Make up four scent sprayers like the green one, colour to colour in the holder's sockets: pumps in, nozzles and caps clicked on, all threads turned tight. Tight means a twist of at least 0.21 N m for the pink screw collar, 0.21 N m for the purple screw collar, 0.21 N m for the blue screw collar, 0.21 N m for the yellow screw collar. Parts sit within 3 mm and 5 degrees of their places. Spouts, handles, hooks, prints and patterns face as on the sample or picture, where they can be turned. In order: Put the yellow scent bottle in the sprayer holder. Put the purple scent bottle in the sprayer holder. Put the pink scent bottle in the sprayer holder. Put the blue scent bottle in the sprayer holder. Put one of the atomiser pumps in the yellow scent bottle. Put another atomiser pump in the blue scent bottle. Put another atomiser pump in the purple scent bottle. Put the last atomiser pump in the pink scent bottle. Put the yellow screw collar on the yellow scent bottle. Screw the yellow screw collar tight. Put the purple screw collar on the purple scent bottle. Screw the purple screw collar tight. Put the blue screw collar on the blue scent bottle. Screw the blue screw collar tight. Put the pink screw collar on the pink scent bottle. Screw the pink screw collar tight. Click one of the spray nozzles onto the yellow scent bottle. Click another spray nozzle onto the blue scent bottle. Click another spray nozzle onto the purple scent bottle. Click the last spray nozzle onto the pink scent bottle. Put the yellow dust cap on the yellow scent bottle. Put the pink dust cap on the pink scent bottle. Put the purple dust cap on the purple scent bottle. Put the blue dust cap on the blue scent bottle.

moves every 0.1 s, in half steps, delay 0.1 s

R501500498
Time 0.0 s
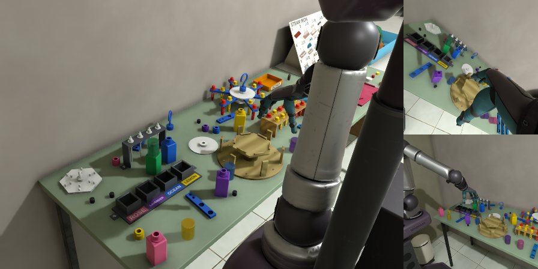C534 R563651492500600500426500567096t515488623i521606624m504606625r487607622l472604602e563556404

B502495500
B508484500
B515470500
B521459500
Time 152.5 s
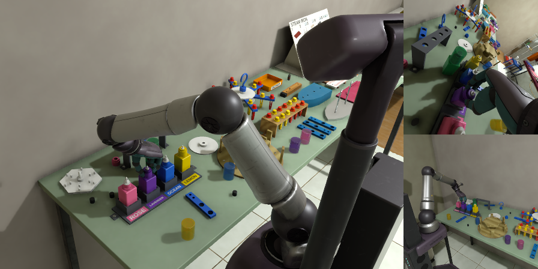C534 R466694481500600501575499566020t511528624i525562626m505565625r490543556l478542551e513600418

R503500499498530499500t513533486
R503500499498524499500
R503500499500520500500
R503500499500516500500
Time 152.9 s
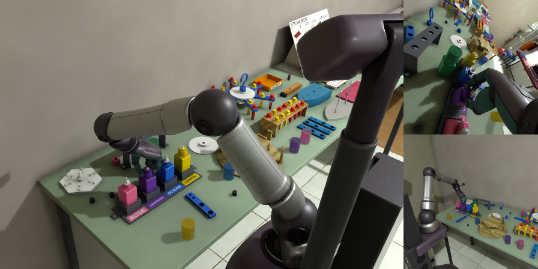C534 R466694481500600500585500553020t511528624i525562625m505565625r490543556l478542551e510603420

R503498499500498500500
Rt515533486i495480492
hold
hold
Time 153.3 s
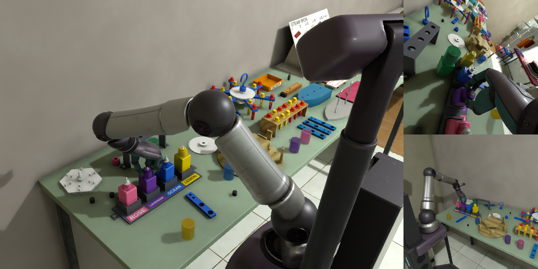C534 R466694481500600500584499554020t512528624i525562625m505565625r490543556l478542551e510603419

hold
R503498499500498500500t512526491i496484494m500488496
Rt504509498i498495499m500496499
Rt500499500i500501500m500501500
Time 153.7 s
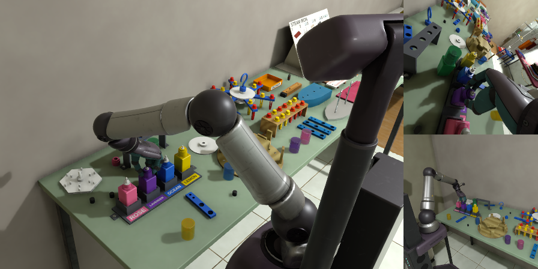C534 R466693481501600501583499555021t512528624i525562626m505565625r490543556l478542551e511602419

R502496501t500497500i500503500m500503500
R504484502t501495500i500505500m500504500
R507468505t503490500i500514499m500511500r500498504l500498503
R517446522499492502500t503492500i499512499r500499504l500499503
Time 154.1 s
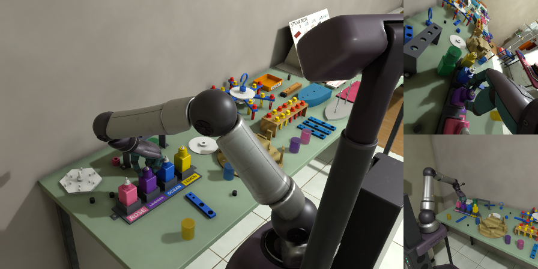C534 R466692481501600500583499555032t512522624i525568626m505571625r490542556l478542551e511602419

R530432547499478502500t502496500i499507500m501504500r500498507l501498506
R552440584499456502500t501500500l501499503
R572458614500436500500i499499500r500500504
R584478637500424500500t501501500i499499500r500500502l500500502
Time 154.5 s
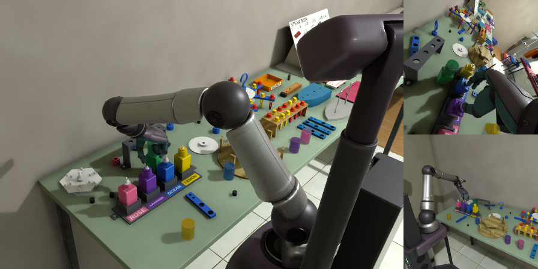C534 R474682494500600500567500574041t514519624i524575625m506575625r490541563l479540556e520596421

R591488646500418500500r500500502
R594494649500416500500r500500502
R594498649502416501500r500500502l500500502
R593500647502416501500
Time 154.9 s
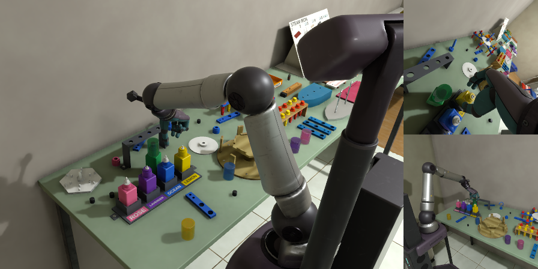C534 R487681515500600498532501595041t515519624i524575625m506575625r490541565l478540558e532591428

R589500645502418501500
R586500637502422501500l501499501
R580502631503428503500
R578506625503432503500
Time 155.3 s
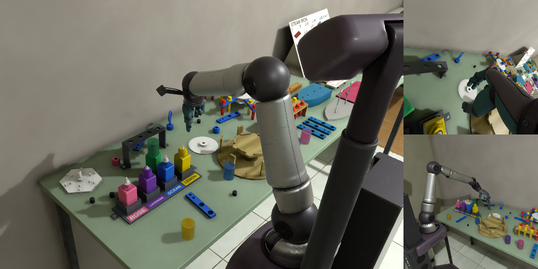C534 R500682538501600498489502599041t515519624i524575625m506575625r490541566l479539560e542591441

R575512622503434503500
R575518622503434503500
R577530627501430503500
R580544631501428503500
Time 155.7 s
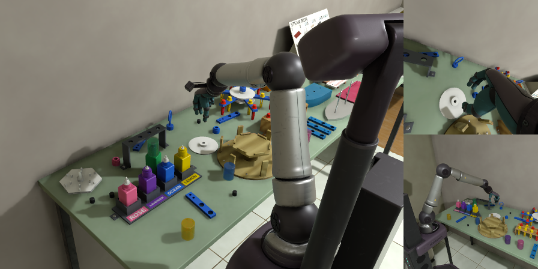C534 R512685557502600499453502588041t515519624i524575625m506575625r490541566l479539560e557597460

R578564625500432504500
R571584610502440505500
R555594581502454505500
R537594552501470503500e547602574
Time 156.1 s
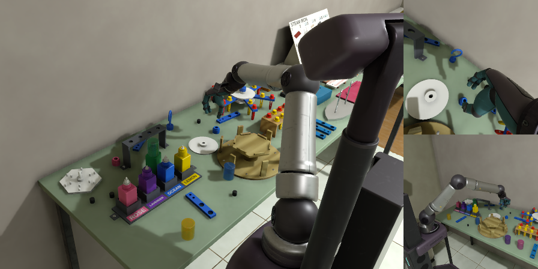C534 R523697576501600499426501567041t515519624i524575625m506575625r490541566l479539560e573616482

R519578527502484501500
R509560510
R504536502
R501518498
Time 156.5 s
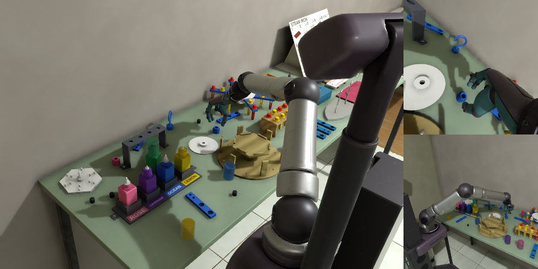C534 R526708580501600500421501561041t515519624i524575625m506575625r490541566l479539560e577625488

R499506497
hold
hold
hold
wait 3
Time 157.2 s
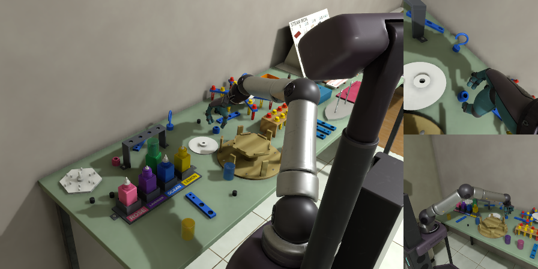C534 R526709580501600500421501562041t515519624i524575625m506575625r490541566l479539560e577626488

R500498496
R498496495
hold
R499496497
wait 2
R501508498499498502500
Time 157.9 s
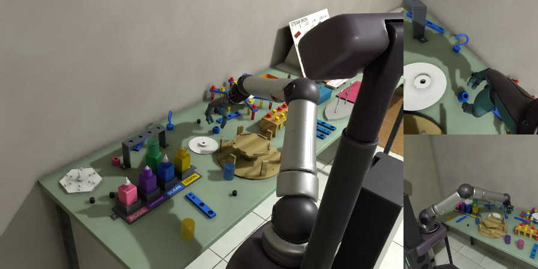C534 R525709580501600500421501562041t515519624i524575625m506575625r490541566l479539560e576625488

R501518498
R501530498
R501534498
R501530498
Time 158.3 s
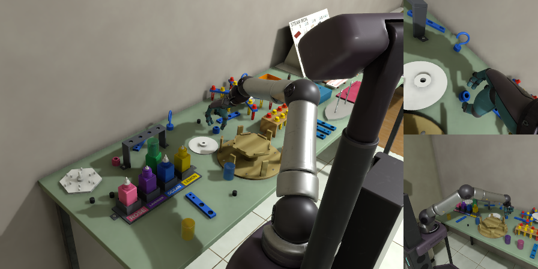C534 R525712580500600499421500561041t515519624i524575625m506575625r490541566l479539560e577628489

R501522498
hold
hold
R499500497
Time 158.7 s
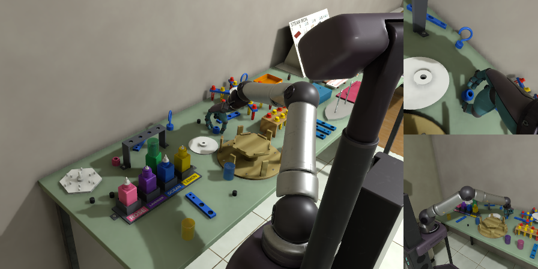C534 R525716580500600499421500561041t515519624i524575625m506575625r490541566l479539560e577629490

hold
hold
Rt500504500i500495500m500495500
hold
Ri500495500m500495500
